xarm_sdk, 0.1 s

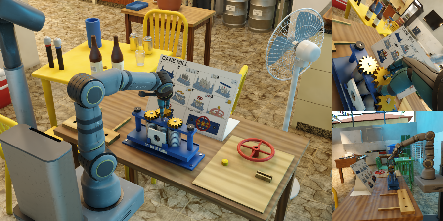R 440 -12 184, -1 2 -100, 93 37 0, 44, tips 14 14 105, 17 73 107, 3 69 106. Base. Camera -652 -720 985, 72 46 -52, 53 -85 0
arm.set_servo_cartesian([440.1, -12.3, 183.6, -179.9, -1.2, 111.6])
arm.set_gripper_position(467)
arm.move_thumb(13.7, 14.2, 104.6)
arm.move_index(16.8, 73.3, 106.9)
arm.move_middle(3.1, 68.9, 105.9)
base.move(0.0, 0.0, 0.0)

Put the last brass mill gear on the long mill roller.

arm.set_servo_cartesian([439.6, -11.8, 176.4, -179.9, -1.3, 111.6])
arm.set_gripper_position(309)
arm.move_thumb(14.2, 30.7, 101.5)
arm.move_index(17.4, 68.8, 107.1)
arm.move_middle(3.2, 58.4, 103.8)
base.move(-0.1, 0.0, 0.0)
